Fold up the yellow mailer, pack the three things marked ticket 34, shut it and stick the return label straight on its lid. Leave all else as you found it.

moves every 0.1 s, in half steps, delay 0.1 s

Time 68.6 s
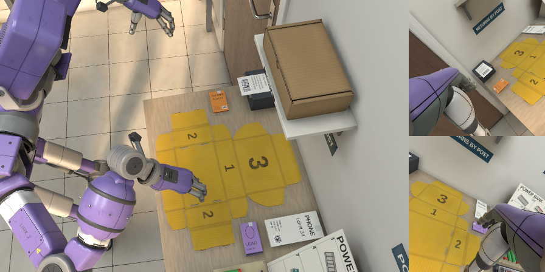C561 R479753354500600500600500493096t515488623i521606624m504606625r487607622e416735298 L457731473500600500400500506096t515512623i521394624m504394625r487393622e399721531

hold
R500496500 L500494500
R500482500e499488502 L500484500e507494498
R500466500e497472503 L498468499e510482497
R500452500501500498500e495456502 L498456499501500498500e508468496
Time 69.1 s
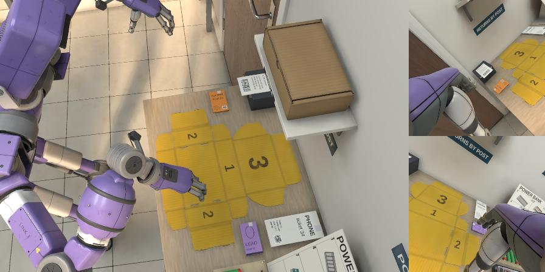C561 R479750354500600500600500493096t515488623i521606624m504606625r487607622e416734298 L457728473500600500400500506096t515512623i521394624m504394625r487393622e400720530

R498444499e497450503 L497444501e513466494
R498444499e499452504 L497444501e515468493
R500454500499500497500e496458505 L500456500e508468494
R500456500e492456504 L500456500e501464496
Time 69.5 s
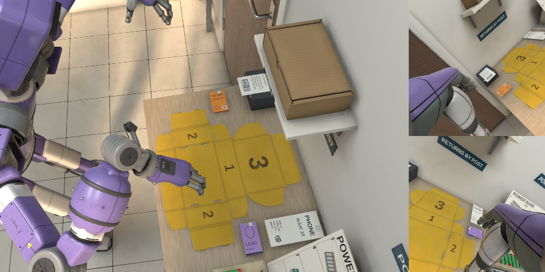C561 R479739354501600500600499493096t515488623i521606624m504606625r487607622e416725299 L456717473501600500400501506096t515512623i521394624m504394625r487393622e402714529

R499454502e490450503 L500456500501500498500e499460497
R499452502e490448503 L498452499e497460497
R500458500e488450504 L498458499e495460496
R500456500e486450504 L500454500e495460496
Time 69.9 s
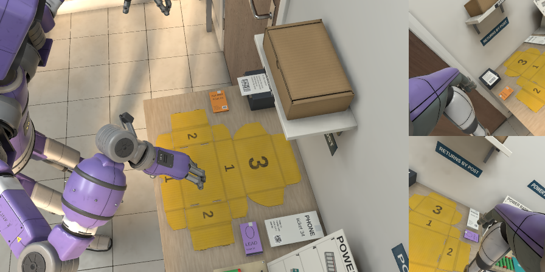C561 R479730354502600500600498493096t515488623i521606624m504606625r487607622e414715299 L456708473502600500400502506096t515512623i521394624m504394625r487393622e402706528

R500452500e484446505 L500454500e495458496
R500454500e483444507 L500454500e494458494
R500468500e481448506 L503466499499500502500e491462495
R502484501501500503500e479458506 L504480499e489472496
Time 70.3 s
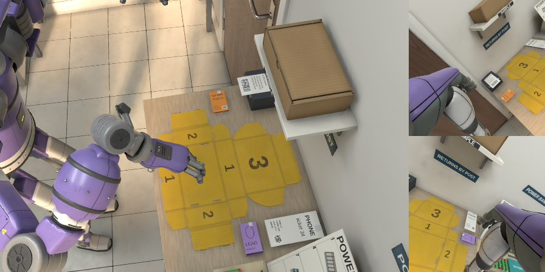C561 R479720354502600500600498493096t515488623i521606624m504606625r487607622e411704301 L456699473502600500400502506096t515512623i521394624m504394625r487393622e402697527

R503502499e487480506 L506498500499500504500e496492494
R503506499501500503500 L504504499e501504496
R500508500499500502500
hold
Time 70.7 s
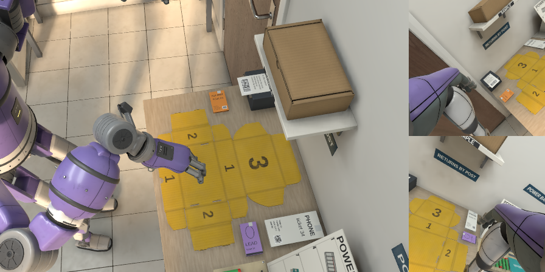C561 R479721354499600500600501493096t515488623i521606624m504606625r487607622e408699302 L457699473499600499400499506096t515512623i521394624m504394625r487393622e400694526

L497494501501500498500
R500496500
B501498502
B504493505
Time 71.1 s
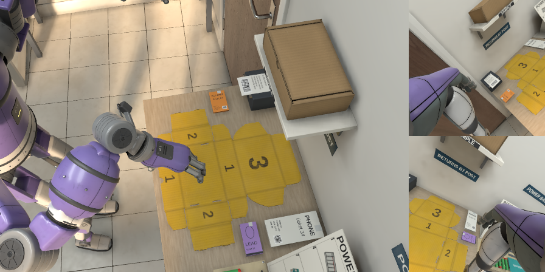C561 R479720354500600500600500493096t515488623i521606624m504606625r487607622e409699302 L457698473500600500400500506096t515512623i521394624m504394625r487393622e401694526

B508486510
B511480515
B514475519
B517470522
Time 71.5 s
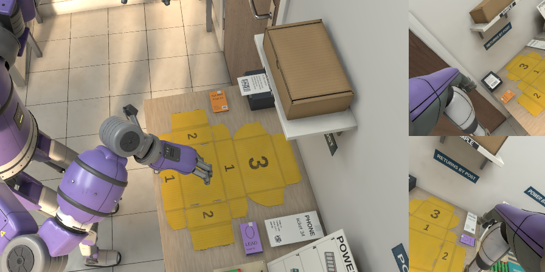C561 R484720352500600500600500496096t515488623i521606624m504606625r487607622e414699298 L458698470500600500400500503096t515512623i521394624m504394625r487393622e400694523

B519467525
B520465527
B521464528
B521463528
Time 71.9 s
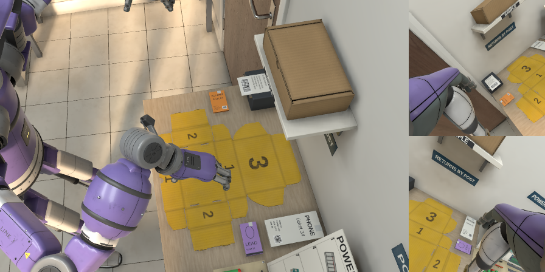C561 R495720347500600500600500503096t515488623i521606624m504606625r487607622e428699289 L460698463500600500400500496096t515512623i521394624m504394625r487393622e399694512

B521464527
B520465526
B518469524
B515473521
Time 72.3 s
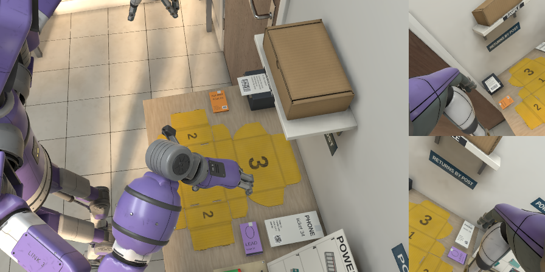C561 R507720343500600500599500511096t515488623i521606624m504606625r487607622e445699280 L464698456500600500401500488096t515512623i521394624m504394625r487393622e399694500

B513478517
B509484512
B506490508
hold
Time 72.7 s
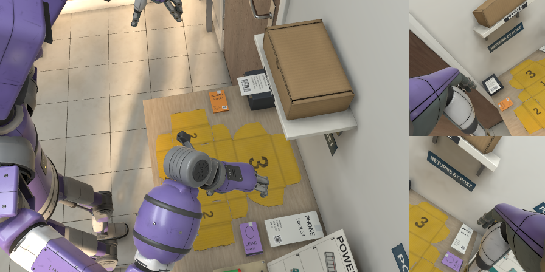C561 R514720341500600500599500516096t515488623i521606624m504606625r487607622e456699275 L466698452500600500401500484096t515512623i521394624m504394625r487393622e399694492

hold
hold
R499500502
R499504504504502501500
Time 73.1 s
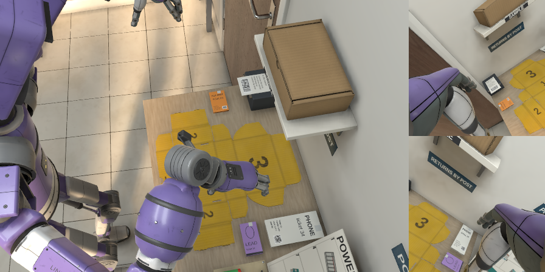C561 R514720342500600500599500516096t515488623i521606624m504606625r487607622e458699275 L465698453500600500401500483096t515512623i521394624m504394625r487393622e399694492

R496508511509502505500
R493510521518506508500e499502497
R487514532525508513500e497500497
R483516538530512517500e497502497
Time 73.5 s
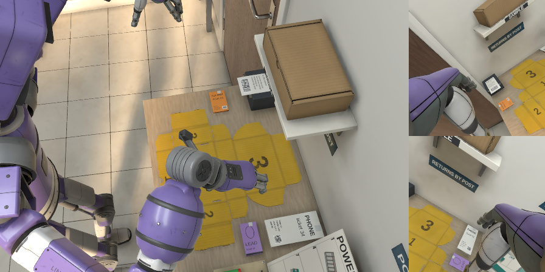C561 R513722345496600509599503513096t515488623i521606624m504606625r487607622e458699275 L466698452500600500401500483096t515512623i521394624m504394625r487393622e399694491

R480518546537514521500e497506497
R476520553545520528500e496508494
R472516558550524534500e496508494
R468510563554530540500e494508494
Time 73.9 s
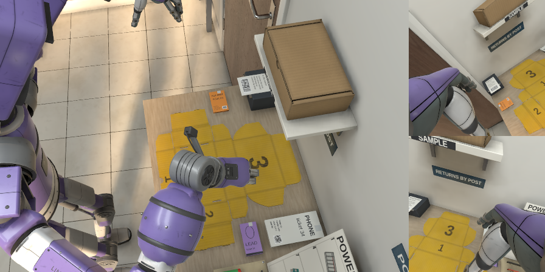C561 R508725356482591536598517504096t515488623i521606624m504606625r487607622e457700274 L466698452500600500401500483096t515512623i521394624m504394625r487393622e399694491

R467508565559536550500e494510494
R467502565563540557500e492510493 L500500500
R470496562564544566500e492512493
R477488555563548574500e492512493
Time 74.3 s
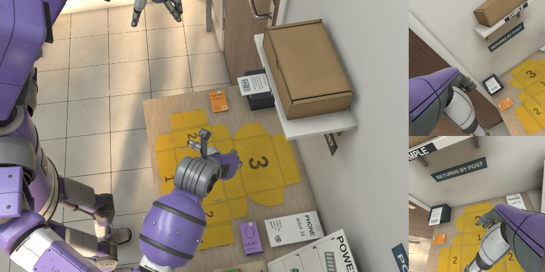C561 R500725371469558575585552495096t515488623i521606624m504606625r487607622e456702273 L466698452500600500401500483096t515512623i521394624m504394625r487393622e399694491

R485484550564554585500e492514493
R495482540563558595500e492514493
R507480530561558601500e492512491
R519486519558560609500e491512490
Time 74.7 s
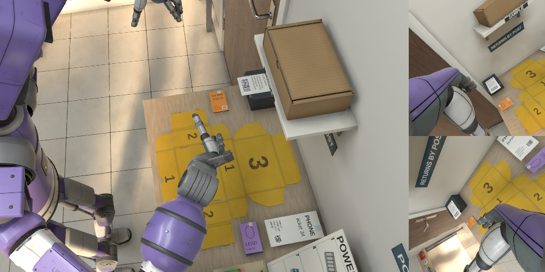C561 R499719382486502599536593503096t515488623i521606624m504606625r487607622e455705272 L466698452500600500401500483096t515512623i521394624m504394625r487393622e399694491

R529492508557560612500e490512492
R539500498559562619500e488512492
R545518486556560621500e490514492
R550530477557562625500
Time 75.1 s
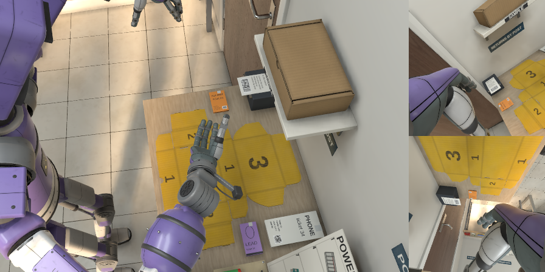C561 R507717383542473587467584542096t515488623i521606624m504606625r487607622e453707270 L466698452500600500401500483096t515512623i521394624m504394625r487393622e399694491

R549538468554558620500
R545550462557558619500
R542562457555558616500
R537572453555558612500
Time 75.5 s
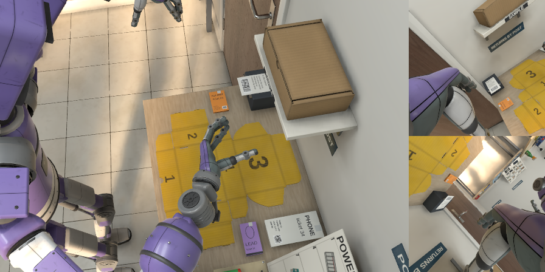C561 R519727374585503553448517584096t515488623i521606624m504606625r487607622e451710268 L466698452500600500401500483096t515512623i521394624m504394625r487393622e399694491

R529574451553558605500
R521578450551556598500e490508492
R513578450550556589500e492504493
R508574452545554579500
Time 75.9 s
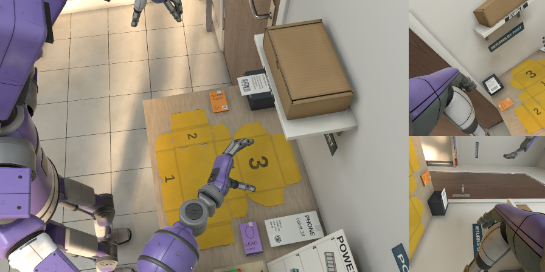C561 R524745363581552527495460592096t515488623i521606624m504606625r487607622e449712267 L466698452500600500401500483096t515512623i521394624m504394625r487393622e399694491

R501570454539552571500
R498566457534548562500e493504496
R494558462531544553500e495502496
R495550466528540543500e495502496
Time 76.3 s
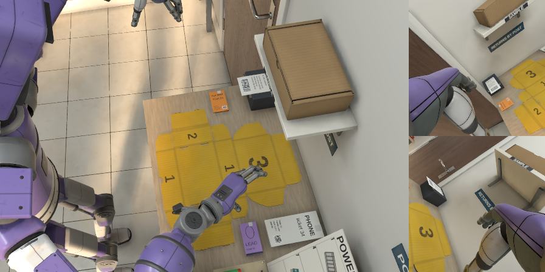C561 R524760354556580520549448570096t515488623i521606624m504606625r487607622e447713266 L466698452500600500401500483096t515512623i521394624m504394625r487393622e399694491

R493544470522534535500e495504496
R493532477516528527500
R493524483510520520500
R495514490506512513500
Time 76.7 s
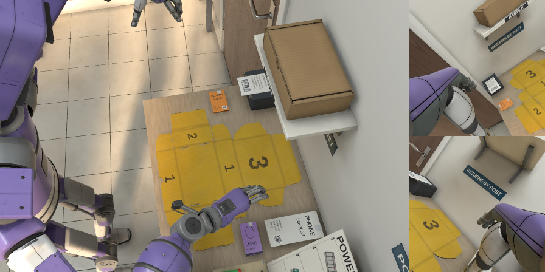C561 R522769348541589522574454548096t515488623i521606624m504606625r487607622e446714265 L466698452500600500401500483096t515512623i521394624m504394625r487393622e399694491

hold
R501502498
R500500500500500500500
hold
Rt500501500i500499500m500499500r500499500 Lt500499500i500501500m500501500r500501500
R500502500t500506501i500494501m500493500r500493500 L504508499t500494501i500506501m500507500r500507500
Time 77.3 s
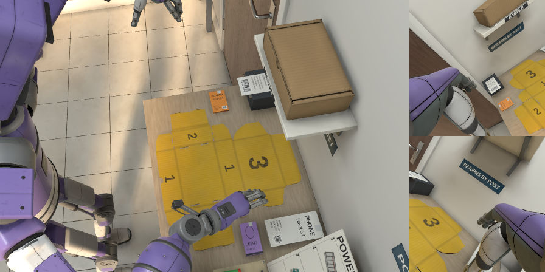C561 R521770347538590522578456545096t515488623i521606624m504606625r487607622e446714265 L466698452500600500401500483096t515512623i521394624m504394625r487393622e399694491

R500506500t500511501i500489501m500488500r500488500 L510522497501502498500t500489501i500511501m500512500r500512500
R500508500t500515501i500486501m500488500r500488500 L520546492500506494500t500485501i500514501m500512500r500512500
R502508501t500513500i500488500m500488500r500488500 L530572487499508489500t500487500i500512500m500512500r500512500
R500512500t500512500i500489500m500488500r500488500 L537592483499510485500t500488500i500511500m500512500r500512500
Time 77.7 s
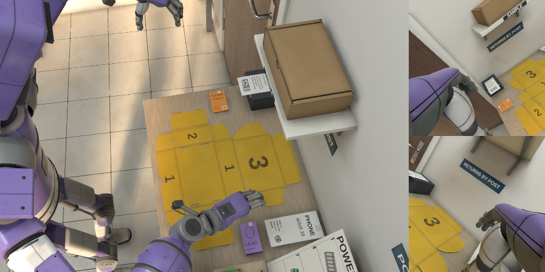C561 R521771347538590522578456545081t515499624i521594626m504595625r488595622e446715265 L468702452502600500401502485081t515501624i521406626m504405625r488404622e397696492

R500516500t500513500i500489500m500488500r500488500 L542600483499510485500t500487500i500511500m500512500r500512500
R500520500t500513500i500488500m500488500r500488500 L544604481499512483500t500487500i500512500m500512500r500512500
R500522500t500511500i500488500m500488500r500488500 L546606482499512483500t500489500i500512500m500512500r500512500
R500526500t500509500i500490500m500489500r500489500 L547608480499512483500t500491500i500510500m500511500r500511500
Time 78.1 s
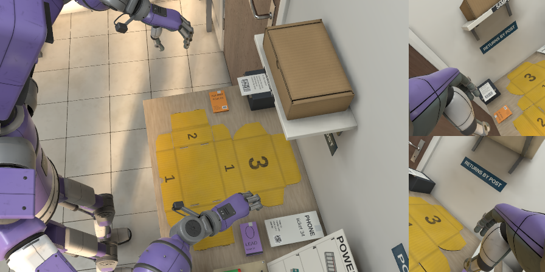C561 R521774347538590522578456545051t515515624i521580626m504581625r488581622e446717266 L476722448512599499401512492050t515485624i521420626m504419625r488419622e391702493

R500524500t500502500m500495500r500495500 L546608482499510483500t500498500m500505500r500505500
R500524500t500502500m500496500r500497500 L546608482499510483500t500498500m500504500r500503500
R500524500i500498500m500499500e502510507 L546606482499512483500i500502500m500501500e509548486
R500526500t500509498i500494498m500497499 L547608480499512483500t500492498i500506498m500503499e513552481
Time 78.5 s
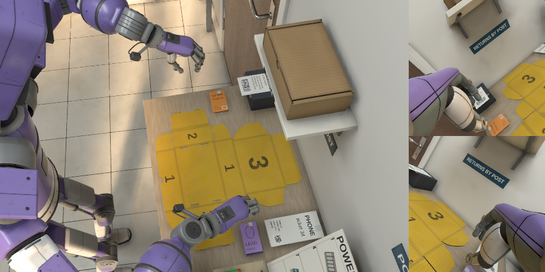C561 R521779347538590522578456545034t515521624i521570626m504571625r488571622e445720267 L486743445523597498403523500034t515479624i521430626m504429625r488429622e391711491

R500524500t500502500i500500499m500499500 L546606482499512483500t500498500i500500499m500501500r500501500
R500522500i500502500 L546606482499510483500i500498500
R498522499i500503501 L546610482499510485500i500497501
R500514500 L544600483501510485500
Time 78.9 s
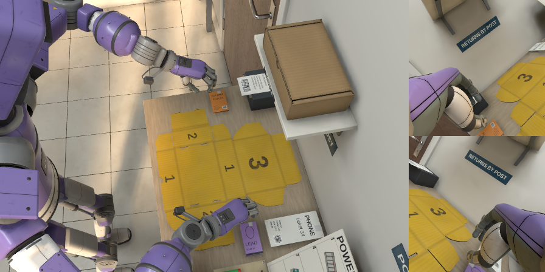C561 R521784347538590522578456545029t515525624i521568625m504569625r488570622e445722268 L496765441533594495406534508029t515475624i521432625m504431625r488430622e394723486

R500512500 L541598485501510485500
R502508501 L531576489500508487500
R500508500 L522550493501504492500
L512524496499502496500
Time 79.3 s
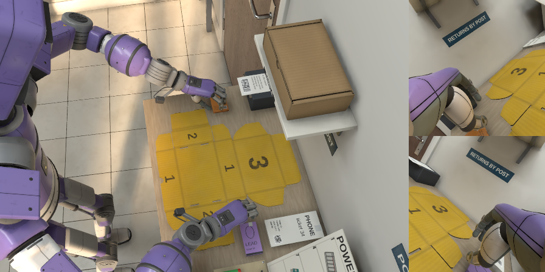C561 R521787347538590522578456545030t515524624i521569625m504569625r488570622e445724269 L504784437542591492411542515030t515476624i521431625m504431625r488430622e397736479

L505510498
hold
R500502500
hold
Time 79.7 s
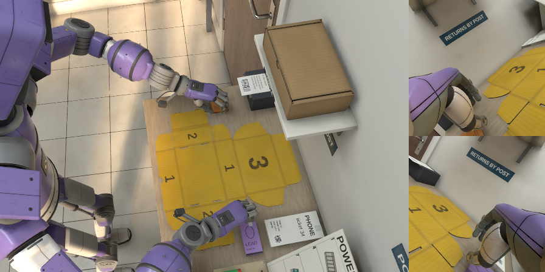C561 R521787347538590522578456545030t515524624i521569625m504569625r488570622e444725269 L506787437543590492412544516030t515476624i521431625m504431625r488430622e398738477

hold
hold
R502500501
hold
hold
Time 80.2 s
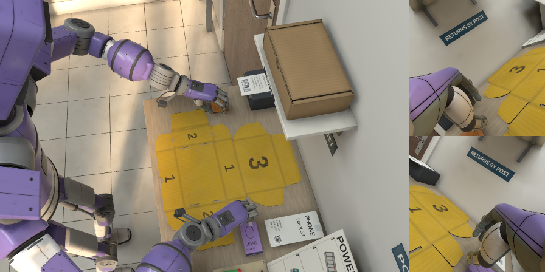C561 R521788347538590522578456545030t515524624i521569625m504569625r488570622e444725269 L506787437543590492412544516030t515476624i521431625m504431625r488430622e398738477

hold
R501508498 L503508499
R499518497 L501518498
R499534497 L501532498
R501540498 L501540498
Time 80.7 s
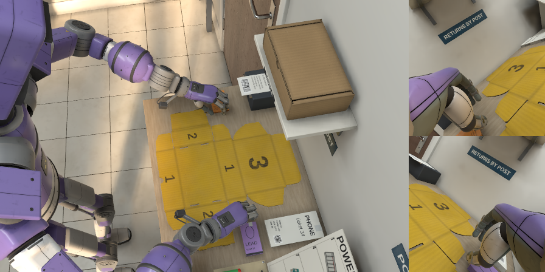C561 R521790347538590522578456545030t515524624i521569625m504569625r488570622e444726270 L506790436543590492412544516030t515476624i521431625m504431625r488430622e398739476

R501536498 L501536498
R500524500 L501526498
hold
L498506499
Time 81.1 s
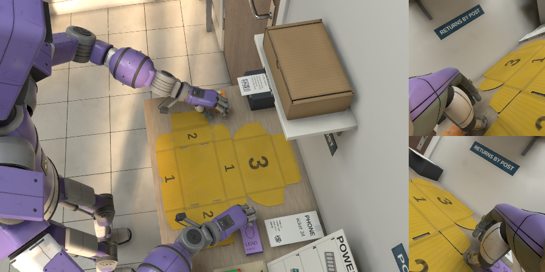C561 R521796347538590522578456545029t515526624i521569625m504569625r488570622e443731272 L506796436543590492412544516029t515475624i521431625m504431625r488430622e398743473

hold
hold
R492504497t500497501 L492502499
R480502495t500496501 L482500496
R468502493500502500500e487498483 L468500493t500504501
